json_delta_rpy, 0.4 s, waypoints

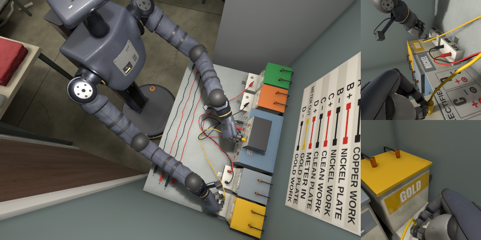R 787 -338 73, 49 34 -80, 58 -81 2, 0, tips 18 38 125, 17 54 126, 6 44 65, -10 41 58, -22 41 53. L 719 -56 189, 82 15 -56, -18 98 -1, 0, tips 14 -42 123, 17 -50 125, 6 -44 64, -10 -41 57, -22 -41 52. Base. Camera 573 -275 975, -17 20 -97, 88 48 -5

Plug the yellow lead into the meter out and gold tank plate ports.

{"right": {"position": {"x": 1.5, "y": 2.3, "z": -17.0}, "rotation": {"roll": -0.3, "pitch": 2.0, "yaw": 0.6}, "thumb": {"thumb_x": -2.4, "thumb_y": 9.0, "thumb_z": -3.0}, "index": {"index_x": 0.7, "index_y": -8.8, "index_z": -3.0}, "middle": {"middle_x": 0.0, "middle_y": 0.0, "middle_z": 3.4}, "ring": {"ring_x": -0.4, "ring_y": 0.4, "ring_z": 2.6}, "little": {"little_x": -0.1, "little_y": -1.0, "little_z": 3.2}}, "left": {"position": {"x": 4.4, "y": 1.8, "z": -10.0}, "rotation": {"roll": 0.3, "pitch": 0.7, "yaw": 0.2}, "thumb": {"thumb_x": 3.0, "thumb_y": -19.9, "thumb_z": -9.1}, "index": {"index_x": 3.2, "index_y": 20.2, "index_z": -10.0}, "middle": {"middle_x": 0.0, "middle_y": 0.1, "middle_z": -0.1}, "ring": {"ring_x": -0.2, "ring_y": -2.2, "ring_z": -1.3}, "little": {"little_x": 0.4, "little_y": 0.2, "little_z": 0.6}}, "base": {"forward": -0.1, "left": 0.0, "turn_left": 0.0}}
